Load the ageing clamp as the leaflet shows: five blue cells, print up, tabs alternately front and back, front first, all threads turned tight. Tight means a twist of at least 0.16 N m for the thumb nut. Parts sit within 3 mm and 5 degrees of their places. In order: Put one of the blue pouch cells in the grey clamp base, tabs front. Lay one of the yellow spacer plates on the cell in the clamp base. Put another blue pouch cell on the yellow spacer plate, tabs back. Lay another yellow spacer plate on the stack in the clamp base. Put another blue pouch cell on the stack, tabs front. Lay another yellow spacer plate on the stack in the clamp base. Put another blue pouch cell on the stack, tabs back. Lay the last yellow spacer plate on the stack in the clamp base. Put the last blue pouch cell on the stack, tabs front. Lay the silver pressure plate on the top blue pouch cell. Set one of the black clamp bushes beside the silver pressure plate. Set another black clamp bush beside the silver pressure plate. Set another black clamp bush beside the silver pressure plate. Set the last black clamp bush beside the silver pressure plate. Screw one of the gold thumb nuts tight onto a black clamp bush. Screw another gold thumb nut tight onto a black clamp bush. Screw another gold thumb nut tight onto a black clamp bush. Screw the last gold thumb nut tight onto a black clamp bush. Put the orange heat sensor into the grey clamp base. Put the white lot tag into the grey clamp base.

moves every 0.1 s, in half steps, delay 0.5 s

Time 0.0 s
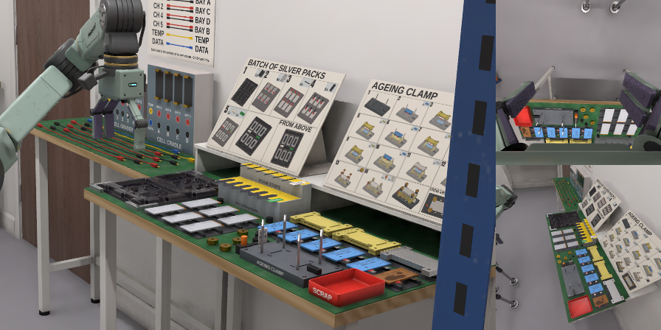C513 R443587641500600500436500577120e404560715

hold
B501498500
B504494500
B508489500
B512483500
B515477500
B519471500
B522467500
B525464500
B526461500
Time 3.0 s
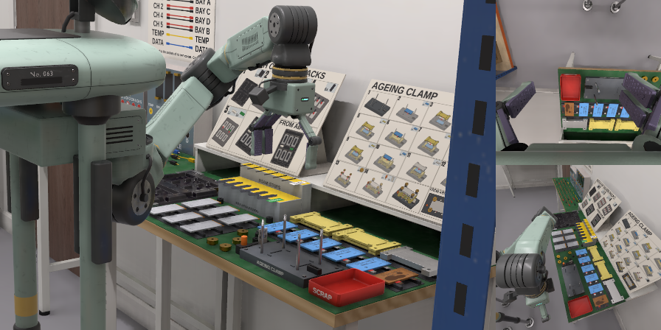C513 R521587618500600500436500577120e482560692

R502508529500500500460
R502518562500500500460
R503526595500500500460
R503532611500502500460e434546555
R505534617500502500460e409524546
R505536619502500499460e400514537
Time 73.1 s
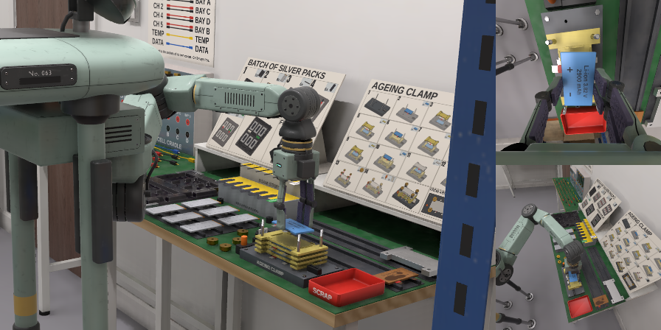C513 R530633669500600500581500558047e449575710

R500518500
R500518500
R502510499
R500506500
R500502500
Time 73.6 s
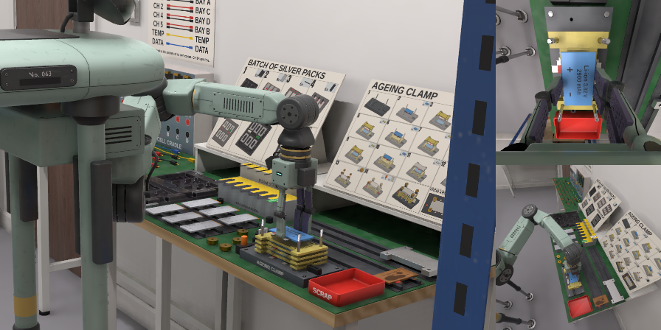C513 R529634669500600500579500561047e449576710

hold
hold
R500502500500500500510
R500502500500500500508
hold
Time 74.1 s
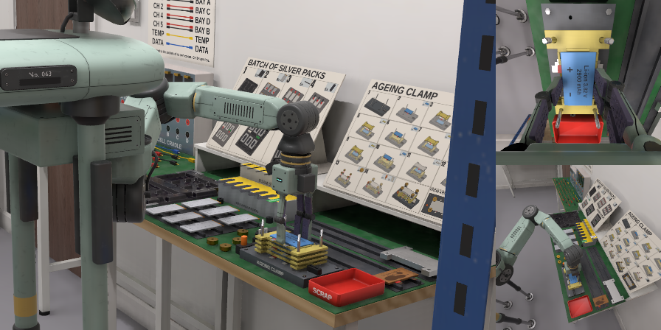C513 R530638669500600500579500561047e449577711

hold
hold
hold
R500470500
R508440500500500500507
R540428504
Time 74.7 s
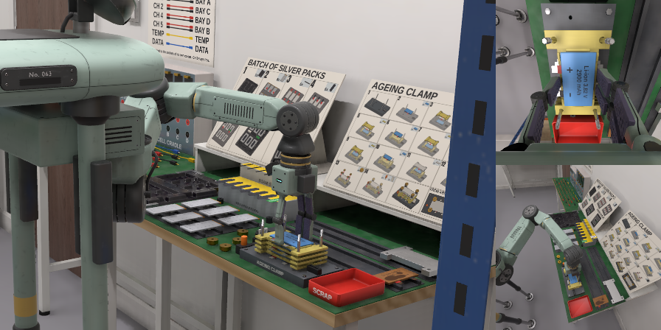C513 R530638669500600500579500561055e449577711

R576436506
R603462507e594490481
R614484508e604502478
R621504511e609510473
R623518510e606520469
R621528511
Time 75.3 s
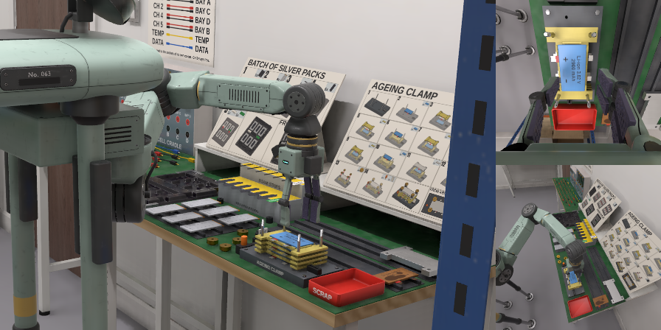C513 R535627670500600500579500561061e451572709

R621534511
R619542511
R612550509
R598558509
R579558508
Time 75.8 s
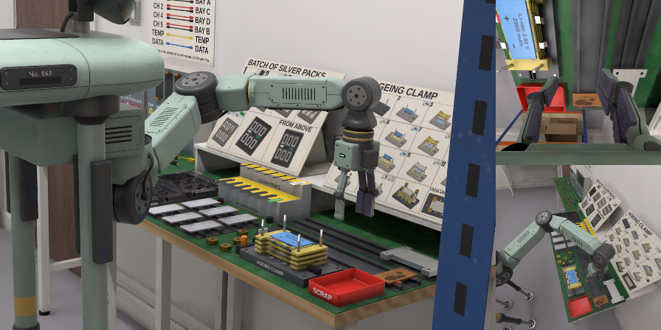C513 R564625672499600499579501561062e477573702

R553550504
R528540503
R509524502
hold
hold
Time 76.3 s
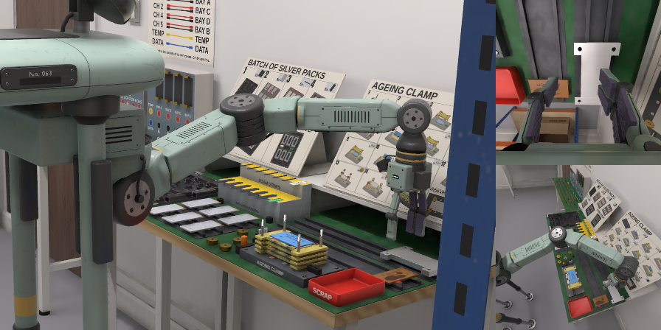C513 R593638674499600499579502561062e505584688

hold
R505518505
R510534508
R508538506
R502526501
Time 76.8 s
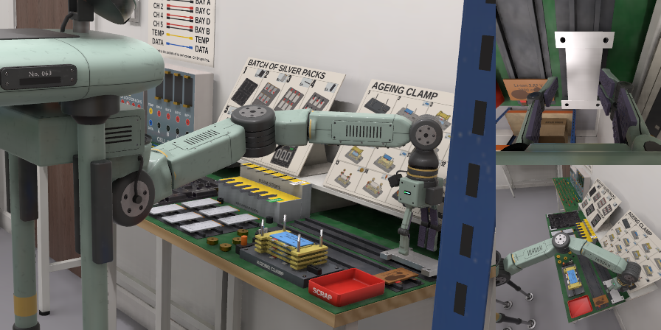C513 R597643675500600500579500561062e507587686

R500512500
hold
hold
R500500500500500500485
hold
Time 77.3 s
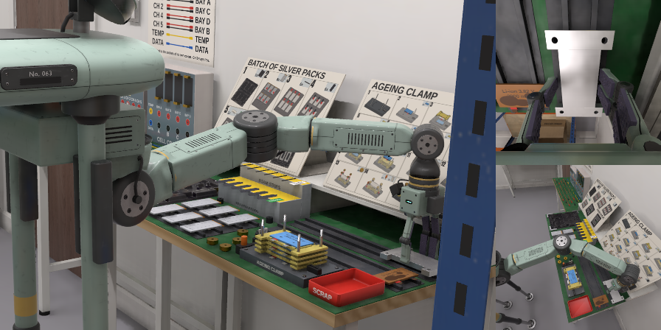C513 R598649676500600500579500561062e508590686

hold
hold
hold
hold
hold
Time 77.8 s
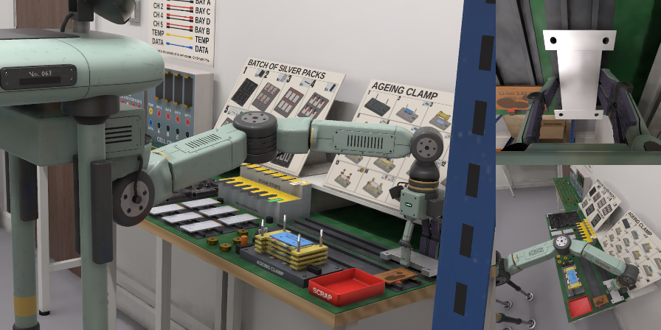C513 R598650676500600500579500561059e508591686

hold
R492478500
R479454498
R451432495
R423426492
R405432493
R394438490
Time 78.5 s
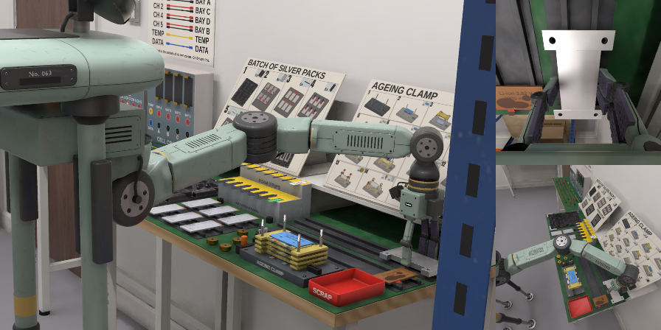C513 R598650676500600500579500561055e508591686

R389448489
R387452489e409470539
R385458490
R385464490
R385470488
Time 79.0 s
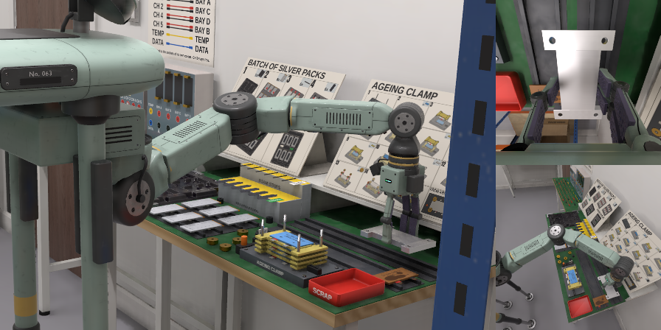C513 R581634674501600500579499561055e491578697

R383476488
R392490490
R409506492
R442520493
R470526496e477516508
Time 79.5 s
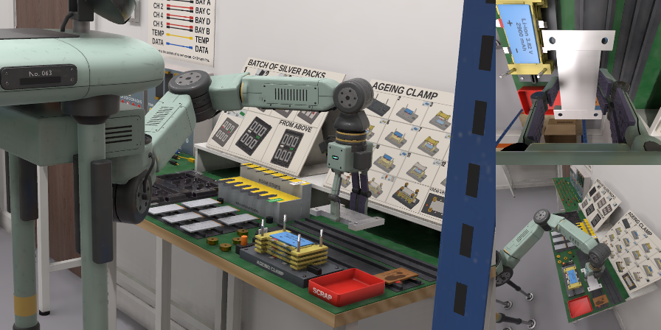C513 R552624671501600500579499561055e466571706

R489518499e495514505
hold
R500498500
hold
R500502500
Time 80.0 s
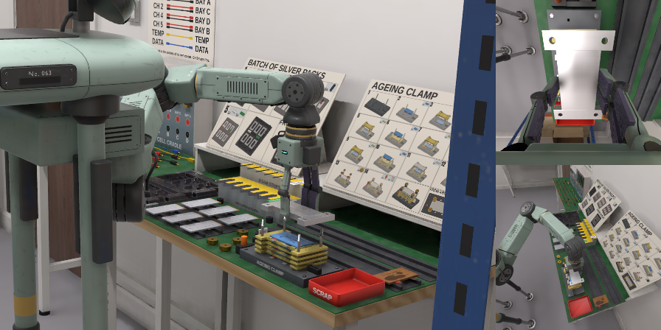C513 R531624669501600500579499561055e449570708

R500510500
R500518500
R500522500
R500524500
R500526500
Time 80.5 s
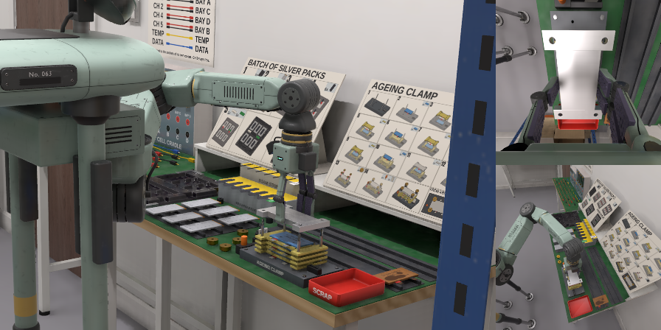C513 R529627669500600500579500561055e448572709

R500526500
R500522500
R500518500
hold
hold
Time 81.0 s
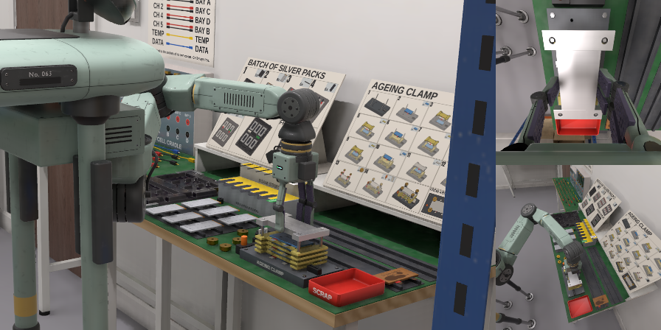C513 R530632669500600500579500561055e449573710

hold
R498502501500500500510
R498500501500500500507
R500500500
hold
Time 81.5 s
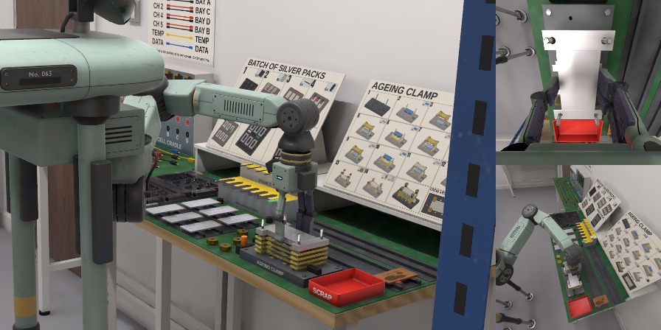C513 R530636669500600500579500561055e449575710

hold
hold
R500472500
R497444503500498500461
R488426524500492500500e475476492
R476430550500484500500e457482493
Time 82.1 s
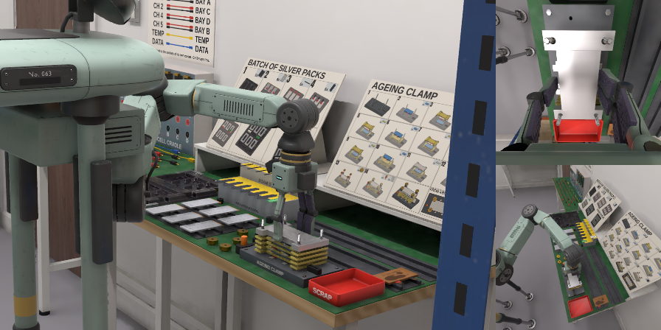C513 R530637669500600500579500561063e449575710

R463454576500472500500e437492496
R453484596500462500500e424502496
R448510605501458502500e422510496
R449528603501460502500e429518497
R454550591500468500500e440526500
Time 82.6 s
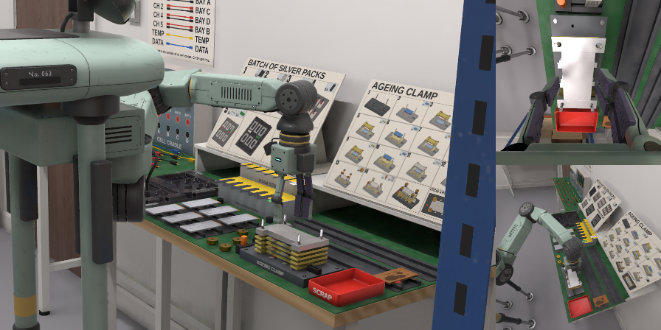C513 R528625672500600500577500564054e447572709

R461570579500476500500e452538505
R474582551
R490580524
R498566507
R500544500502500499500
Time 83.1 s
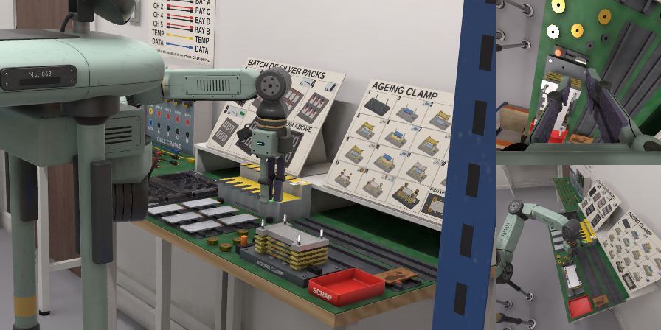C513 R516625696500600500553500585024e429573708

R499524498
hold
hold
hold
R500518500
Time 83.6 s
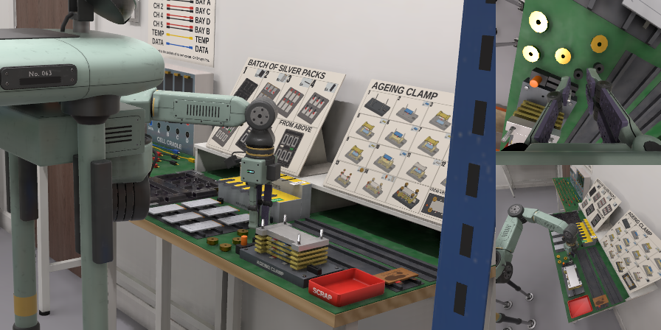C513 R512644705500600500546500589024e421583710

R500534500
R502536499
R502522499
R499510498
hold
hold
